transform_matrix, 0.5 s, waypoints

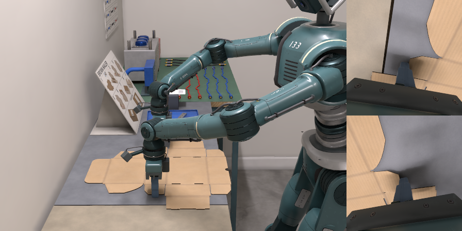R 551 -162 24, 1 3 -100, 1 -100 -3, 0. L 548 194 12, 0 1 -100, 2 -100 -1, 0. Base. Camera 447 1488 727, 3 -94 -34, -100 -3 -2
right matrix: 1.000 0.011 0.008 0.551 0.011 -1.000 0.027 -0.162 0.008 -0.027 -1.000 0.024; gripper: 0.000
left matrix: 1.000 0.017 0.005 0.548 0.017 -1.000 0.012 0.194 0.005 -0.012 -1.000 0.012; gripper: 0.000
base: 0.000 0.000 0.000

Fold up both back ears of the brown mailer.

right matrix: 1.000 0.013 0.003 0.549 0.012 -0.957 0.290 -0.102 0.006 -0.290 -0.957 0.054
left matrix: 1.000 0.014 0.000 0.546 0.014 -1.000 0.001 0.192 0.000 -0.001 -1.000 0.012
base: 0.000 0.000 0.001
